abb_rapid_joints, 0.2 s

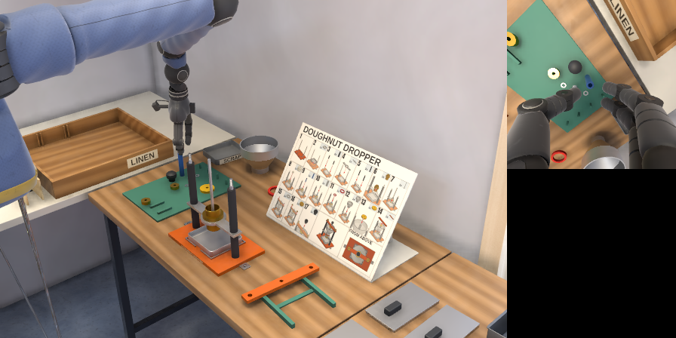R joints 92 1 -120 80 -54 5 128, 780 186 127, 4 11 -99, 72 69 11, 35, tips 0 -29 176, 15 28 178, -15 28 178. Torso joints 884. Base. Camera -269 -1366 1036, 58 66 -48, 74 -67 -3
MoveAbsJ [92.0,0.5,-120.3,80.5,-53.8,4.8,127.7], vmax, fine, tool0;
g_MoveTo 35.1;
Set_thumb [0.0,-29.3,176.1];
Set_index [15.2,28.3,177.8];
Set_middle [-15.2,28.3,177.5];
Set_torso [884.1];
Set_base [0.0,0.0,0.0];

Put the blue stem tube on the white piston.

MoveAbsJ [91.4,0.3,-120.4,80.1,-53.6,4.5,127.5], vmax, fine, tool0;
g_MoveTo 28.0;
Set_thumb [0.0,-25.3,176.1];
Set_index [15.2,24.3,177.8];
Set_middle [-15.2,24.4,177.5];
